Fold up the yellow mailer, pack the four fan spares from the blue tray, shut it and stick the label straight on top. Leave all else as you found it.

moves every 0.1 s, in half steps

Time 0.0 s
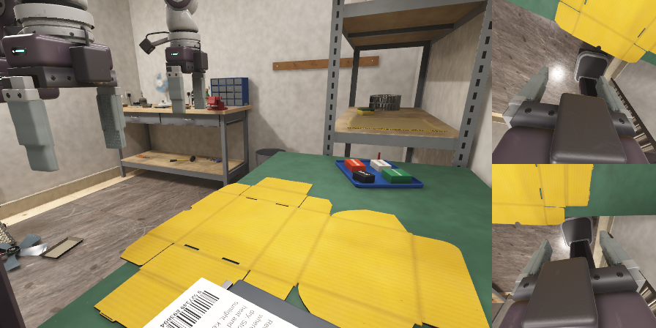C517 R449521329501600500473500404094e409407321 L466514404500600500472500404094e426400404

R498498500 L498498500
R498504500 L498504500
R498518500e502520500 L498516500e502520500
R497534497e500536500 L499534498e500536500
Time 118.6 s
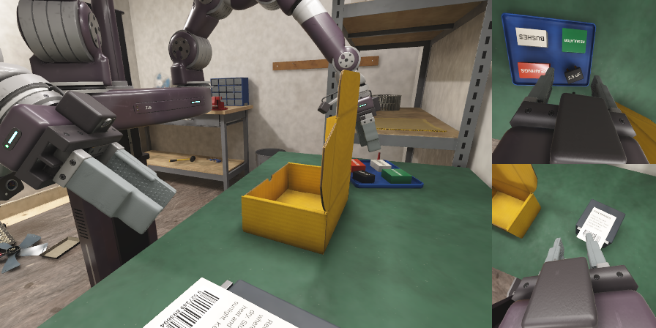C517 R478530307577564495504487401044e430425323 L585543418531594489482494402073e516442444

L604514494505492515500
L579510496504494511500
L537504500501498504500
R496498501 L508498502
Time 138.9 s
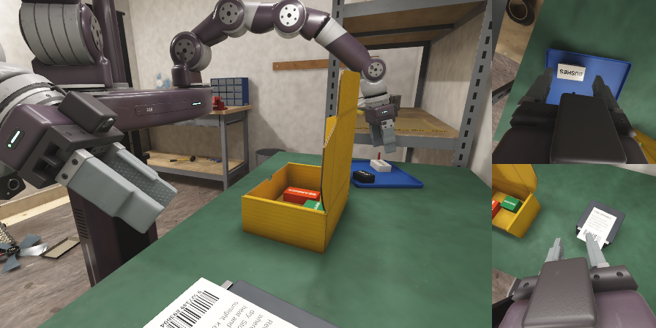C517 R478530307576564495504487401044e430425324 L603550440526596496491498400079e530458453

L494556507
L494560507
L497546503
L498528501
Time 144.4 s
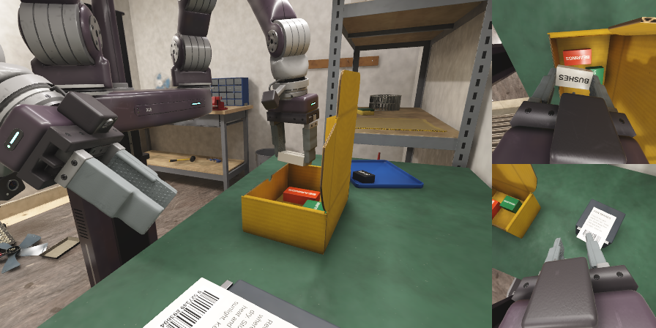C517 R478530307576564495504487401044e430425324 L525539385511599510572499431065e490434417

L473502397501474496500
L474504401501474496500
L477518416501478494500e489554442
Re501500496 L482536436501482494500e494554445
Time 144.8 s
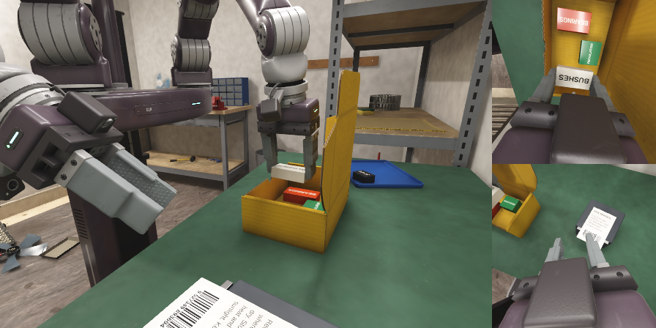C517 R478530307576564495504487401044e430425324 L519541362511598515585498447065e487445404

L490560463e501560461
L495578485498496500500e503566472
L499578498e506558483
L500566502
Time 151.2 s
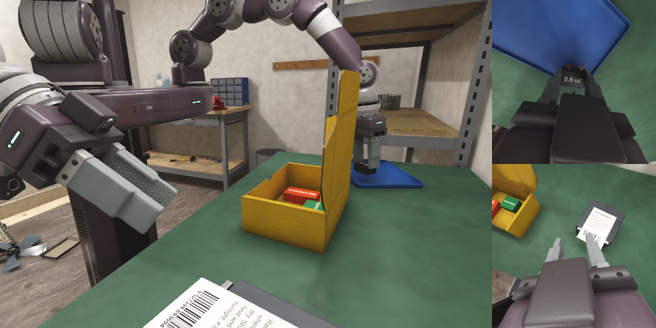C517 R479530307576564495504487401044e430425323 L579554416513599497529493405047e523451438

L500464502
L500488502
L500498502
hold
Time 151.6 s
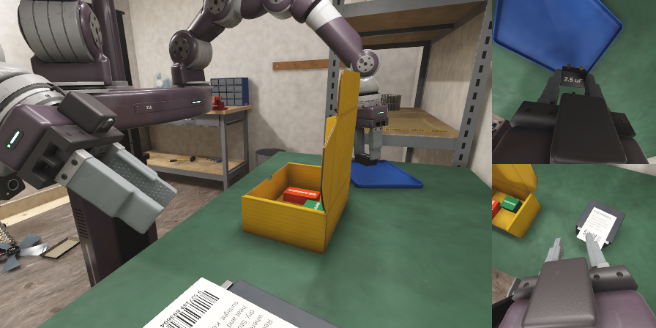C517 R479530307576564495504487401044e430425323 L579548416512599497529493405047e523448439

L491496504500502500500
L455486508500506498500
L417474511503512497500
L396466513502514499500
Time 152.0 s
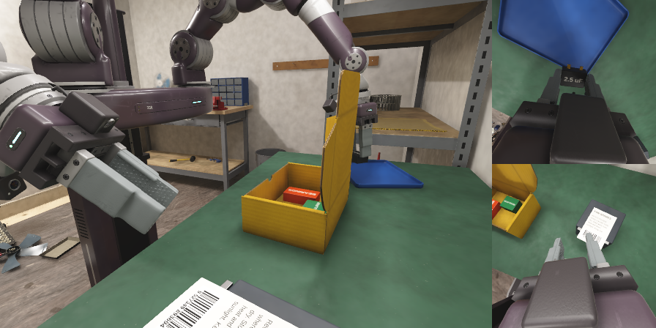C517 R479530307576564495504487401044e430425323 L571546417514599497525494403047e517441439

L392468512502516499500
L398472505502518499500
L403478494504520501500
L409484475504526501500
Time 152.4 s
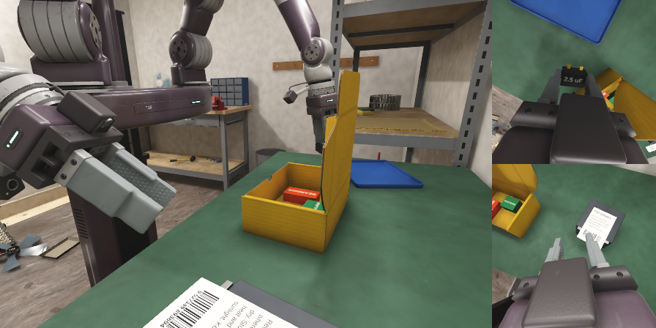C517 R478530307576564495504487401044e430425323 L549540418515599497512495401047e504428440

L416490455502530499500
L426494439502534499500
L435498427502536499500
L446500415500538498500
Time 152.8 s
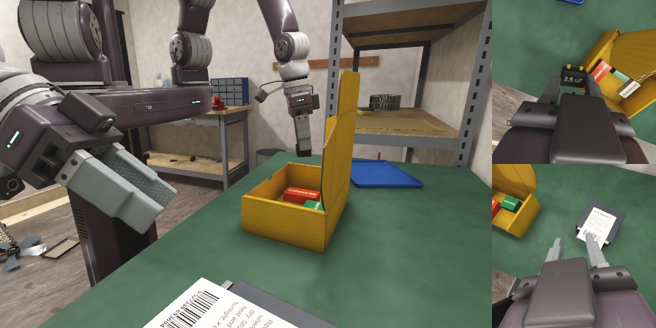C517 R478530307576564495504487401044e430425323 L533539405516599496488498401047e495425433

L456500409500536498500
L459500404500536498500
L459502402499536498500
L461512411499530498500
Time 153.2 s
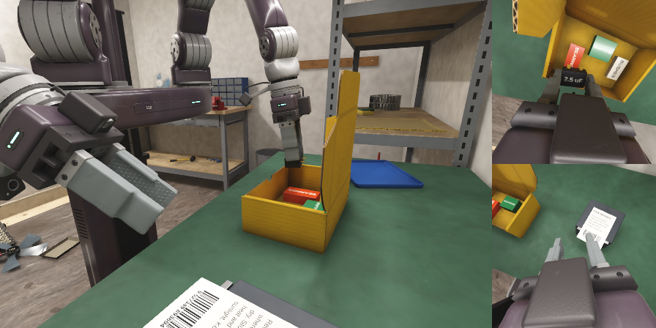C517 R479530307576564495504487401044e430425323 L525540385517598493463500407047e490428423

L466528426499526498500
L480552456499516498500
L491574479498508500500
L496578493
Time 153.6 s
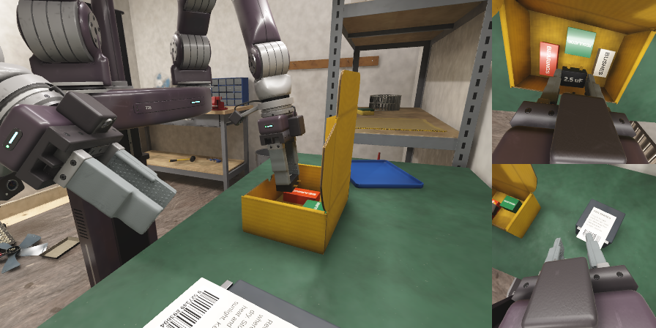C517 R478530307576564495504487401044e430425323 L520550374517598491451500413047e489437414

L498568500
L500546502
L499524504499500498510
L497510503
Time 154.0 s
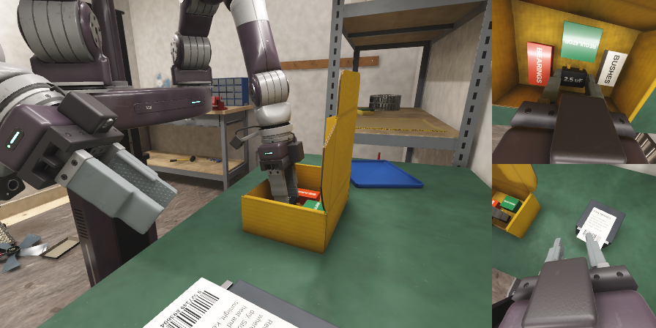C517 R478530307576564495504487401044e430425323 L520561374517598491451500413051e491446411

L498502501500500500500
hold
hold
hold
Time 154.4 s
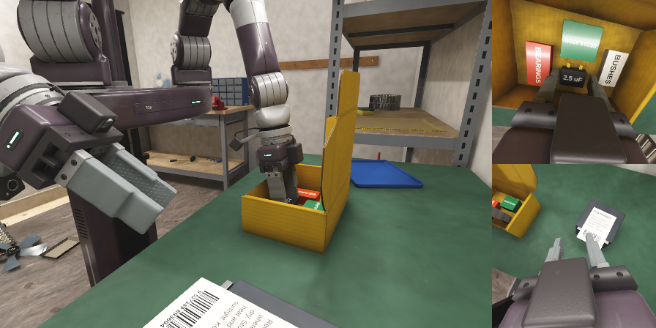C517 R478530307576564495504487401044e430425323 L520561374517598491451500413057e491446410

hold
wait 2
L501498502
hold
L501498504
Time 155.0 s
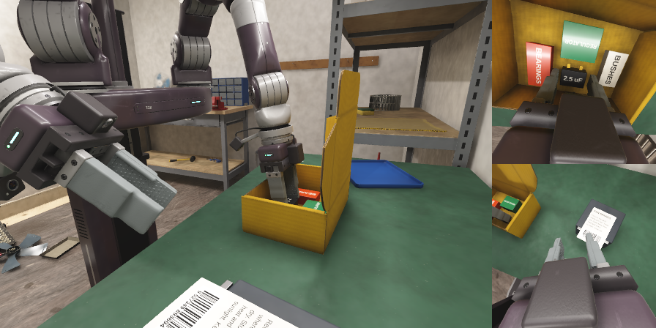C517 R478530307576564495504487401044e430425323 L520561374517598491451500413057e491446411

hold
hold
L498472501
L498444500498502500505
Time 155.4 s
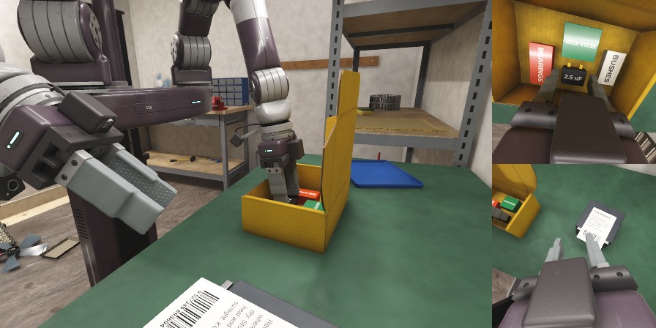C517 R478530307576564495504487401044e430425323 L520559374517598491451500413057e491444411

L498432500493510504500
L498432500488518507500
L500432500484520498500
L503434507480518487500
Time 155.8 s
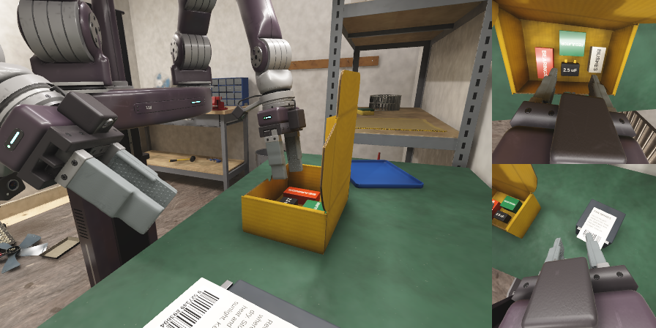C517 R479530307576564495504487401044e430425323 L520543374516596479441492420062e490432417

L505442524480514481500
Re500500498 L507450541481512477500e467468568
L505460548483508477500
L505468550484504480500
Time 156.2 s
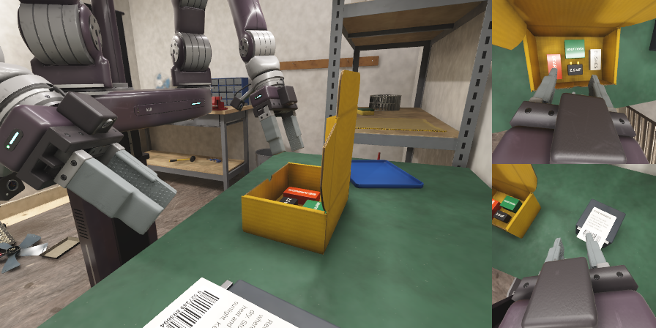C517 R478530307576564495504487401044e430425323 L521533382528589464433491426062e483425431

L504474544486504482500
L502482535490504483500
L505486532493502486500
L505488532495500486500
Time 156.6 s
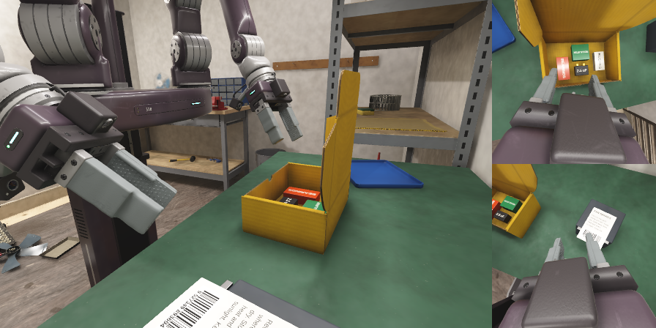C517 R478530307576564495504487401044e430425323 L522530389537582456430493428062e478423440

L501488531495500488500
Re500500498 L498482543492500484500e477498536
L499476557489502475500e483490535
Re500500500 L500470568489502469500e497482522
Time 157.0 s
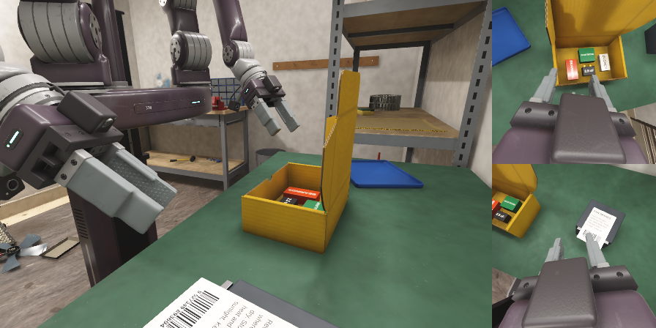C517 R478530307577564495504487401044e431425322 L522525399548572451429499430062e475421447

L500470568489500469500e505484514
Re500500502 L499480549493498478500e504494507
L501490521496498489500
L501500504
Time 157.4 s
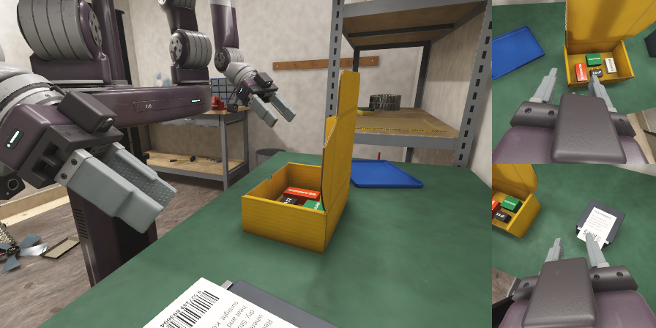C517 R478530307577564495504487401044e430425322 L522522407557563448430505429062e475419449

hold
L500498502
hold
B498500500
B488499499
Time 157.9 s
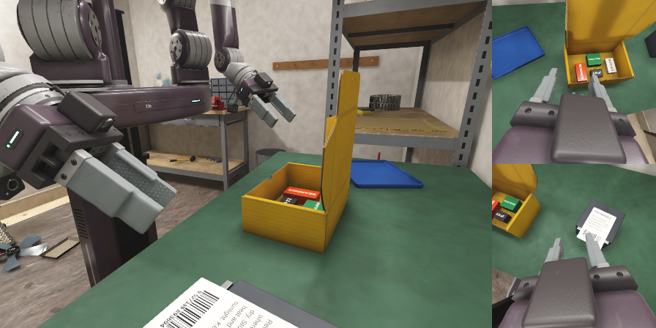C517 R478530307576564495504487401044e430425322 L522522407557563448430505429062e475419449

B473497498
B460496498
B457496498
B464496498
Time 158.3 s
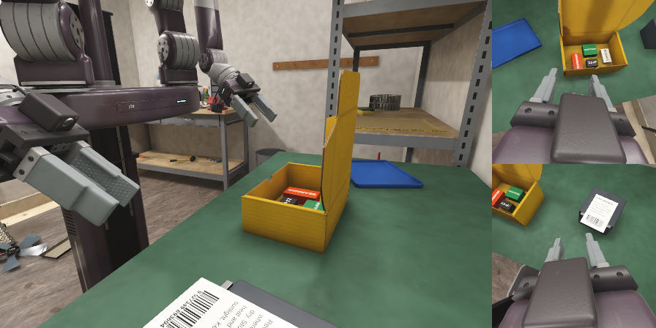C517 R463530312577564494503487401044e416425327 L507522411557563448429505429062e461419454

B480498498
hold
hold
hold
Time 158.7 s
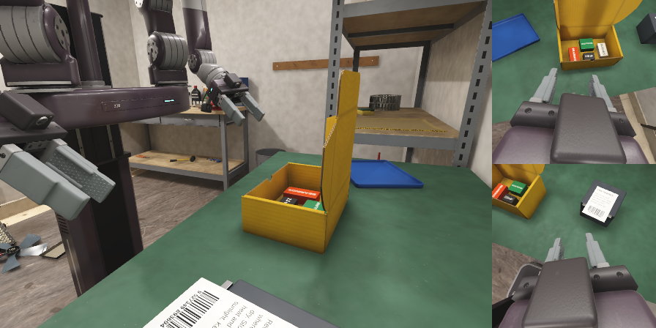C517 R459530313576564494503487401044e411425329 L503522412557563448429505429062e458419455

hold
hold
hold
hold
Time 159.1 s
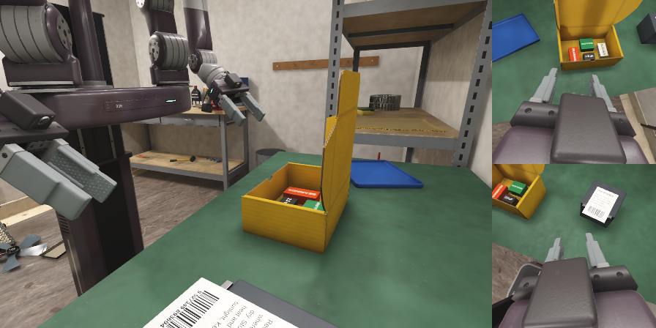C517 R459530314577564494503487401044e411425329 L503522412557563447429505430062e457419455

hold
hold
hold
R535492510502486500500e500502500 L531498489500496502500e529498480
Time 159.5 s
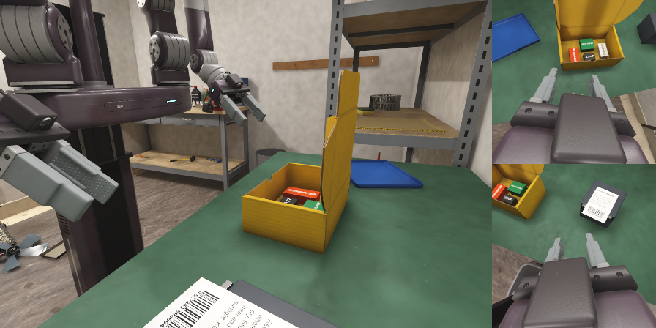C517 R459530313576564494503487401044e411425329 L503522412557563447429505430062e457419455

R572488517503472503506e551496510 L567498477499490504500
R594488518503468505500e539496509 L585502469499488504500e555506468
R596486519503470503500e561502510 L588500467497490503500e529504482
R590484519503470503500e534500506 L583500470497492503500e540514481
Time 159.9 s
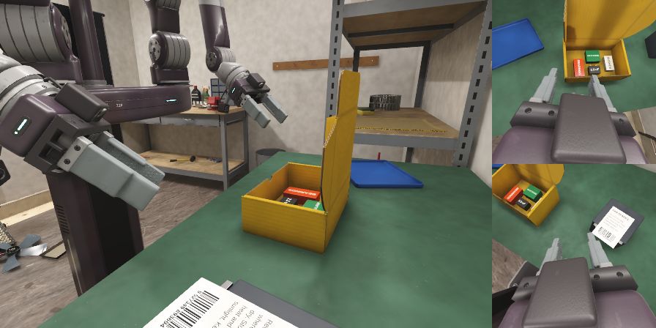C517 R477528317574566512524490403050e423425331 L519522406559565451434503425062e467421449

R586482518504472501506e555510509 L581496472498492501500e529504488
R588484519504472501500e532508505 L581498472500492502500e542518479
R590484517504474501500e556520507 L577498471500492502500e527508488
R589486517503476503500e532512503 L547500482500494502500e526512486
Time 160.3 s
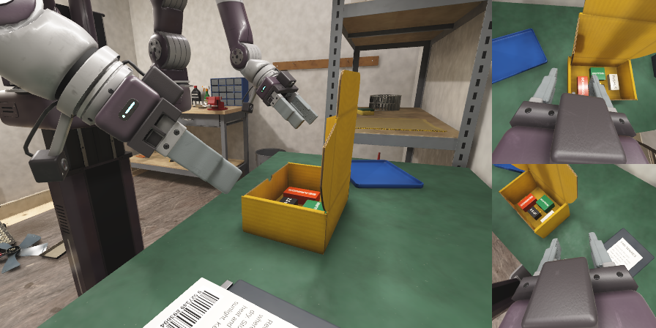C517 R495525320569567529543494410056e434428333 L536522399560565454439501421062e475424446

R590484517504476501506e552528506 Le512502495
R588484519506476501500
R580484517506480501500 L497496503
R549490511502488500500
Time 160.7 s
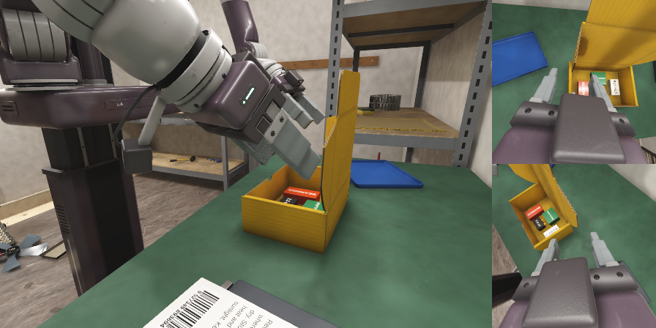C517 R514522324561567542558498419062e445435335 L538522398561565455440500420062e476424445

hold
R502496500
hold
hold
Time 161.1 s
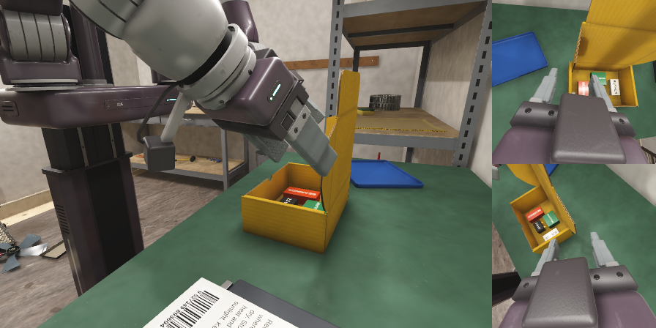C517 R516522324561567543560498420062e446436335 L539522398561565455440501420062e476424445

hold
R498498501
hold
hold
R498496501
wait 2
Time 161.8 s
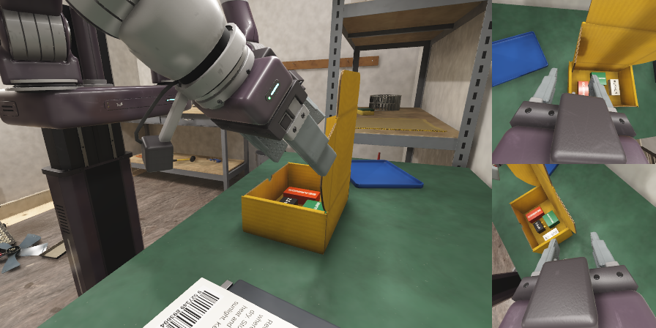C517 R516522324561567543560498420062e446436335 L539522398561565455440501420062e476424445

R518522521 L520522484e517530488
R534544537500502500487e514526510 L540542470500498502488e531552472
R534546539501504502500e530532513 L542544469500496502500
R522530530500506500476 L530528476500496500475
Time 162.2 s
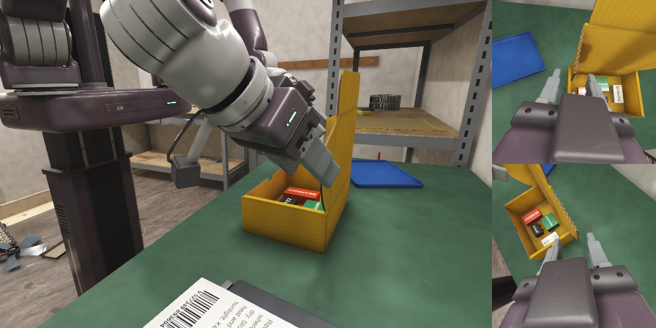C517 R521528328561567543559498419050e450441337 L544528394560566455441500420050e481432441

R502516527500508500500 L511516488500496500500
R489500522500510500476 L500500498498496500475
R485496521500510500500 L496496501498496500500
R489496520500514500500 L498498501500496500500
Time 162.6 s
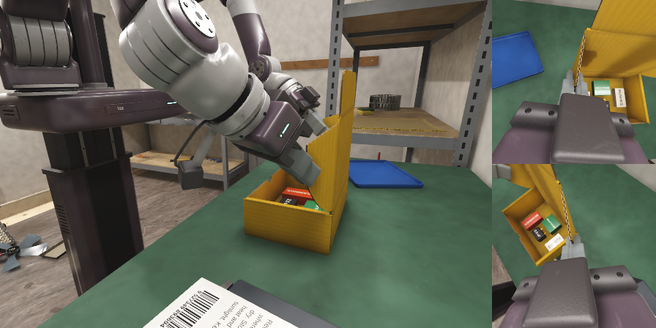C517 R521531334564567539553499415002e451439340 L547531392562566457443499418006e482434439

R492498517500522500500 L498498500500496498500
R496498516500530502500 L499498498500496498500
R496498518500534502500 L496498499500496500500
R494498517500534502500 L496498499498496500500
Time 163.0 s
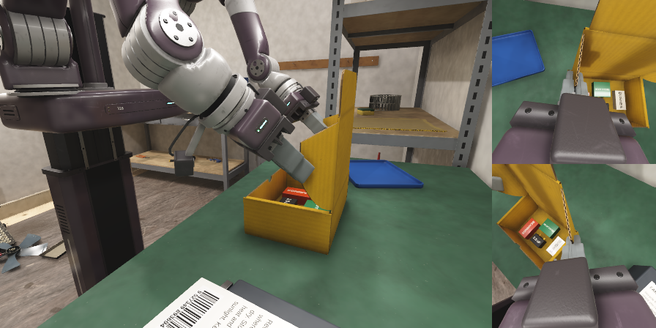C517 R520531336570567525534499406002e450434345 L547531391564566460447500415006e481434438

R494498517500534500500 L496498499498496500500
R496498518500536500500 L496498499498496500500
R498498518500536500500 L496498499499496498500
R498500518500536498500 L496500499499496498500
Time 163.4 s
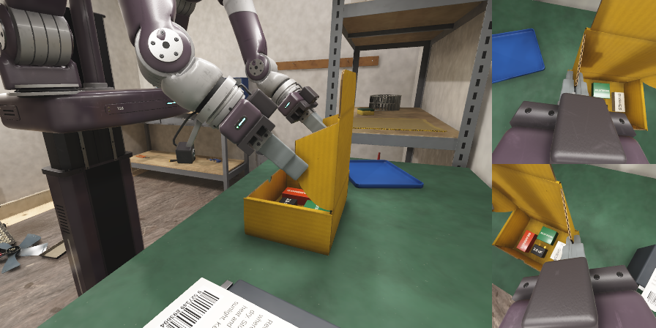C517 R519531339575566505508499400002e450430352 L547531391565566462450500413006e481434436

R498500518500536498500 L496500501499496498500
R500498518499536498500 L496500501499496498500
R500498518499536498500 L496500501497496497500
R500498516499536496500 L494500501497496495500
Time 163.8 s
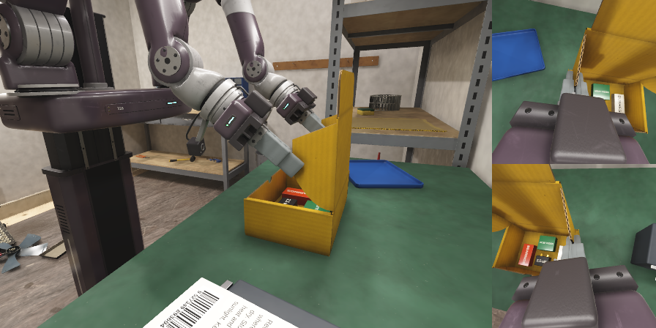C517 R519531343575565484480498402002e453430362 L546531391568564464453500412006e480435435

R500500516499534494500 L493502503496496493500
R498502516498534491500 L493502503496496493500
R498502516496534489500 L491504502494494490500
R499504514497534487500 L491504504495494488500
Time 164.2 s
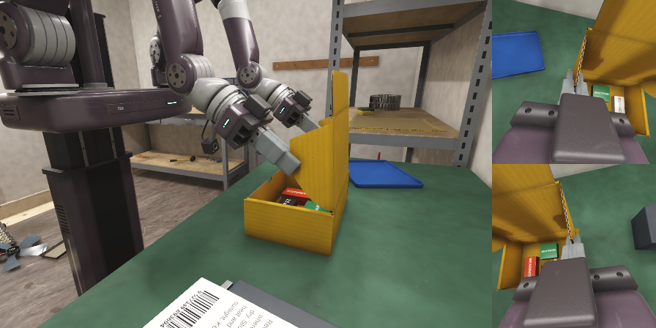C517 R519532346572560464456499410002e457432372 L545532391572559464456499410006e479437434

R497506514494528482500 L490508506491496486500
R493508513491522477500 L490512506488498481500
R487512511488514474500 L488516509487498476500
R486514509484508472500 L485518511486498474500
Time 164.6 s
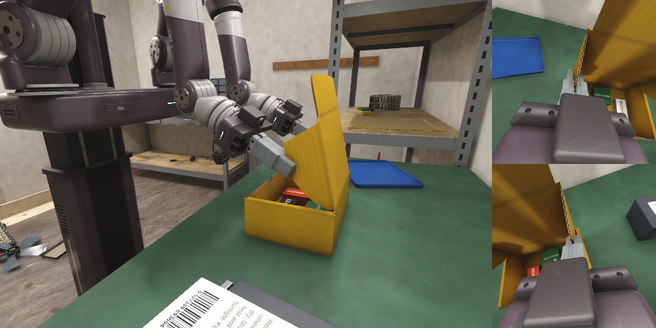C517 R518534349574546450443503418002e462440379 L543534392580545461457498410006e479444431

R486516505482502471500 L486520509484500472500
R487518503482498471500 L488520509484502472500
R487518503482496471500 L489520510486502472500
R487516503481498475500 L489520510488500474518
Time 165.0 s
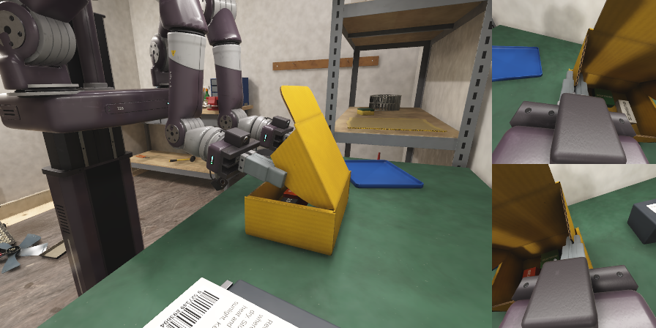C517 R515538350582522447445504417002e467457381 L540538393587522455455496411006e480458429

R489508502487500485500 L492512508492500484500
R495502503495500495500
R498498501
L493496504
